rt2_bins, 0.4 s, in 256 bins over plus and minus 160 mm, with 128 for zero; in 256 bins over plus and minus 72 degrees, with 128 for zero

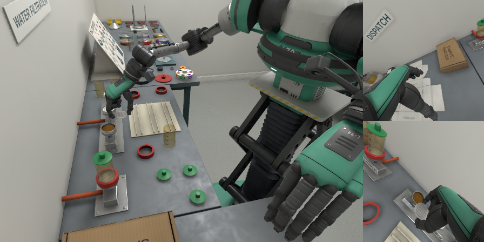R 502 -330 115, 1 0 -100, 99 -13 2, 26, tips 15 18 124, 15 74 125, 7 43 70, -9 40 63, -21 39 57. L 440 270 287, 1 0 -100, -100 0 -1, 96, tips 15 12 123, 21 -106 124, 4 -106 125, -13 -107 122, -28 -104 102. Camera 714 330 585, -48 -64 -60, -82 57 3

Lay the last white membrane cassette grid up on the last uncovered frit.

0 162 132 139 129 128 130 225 128 128 128 128 128 128 128 128 128 128 128 128 128 128 128 128 128 128 128 128 128 0 128 128 128 128 128 128 128 128 128 128 128 128 128 128 128
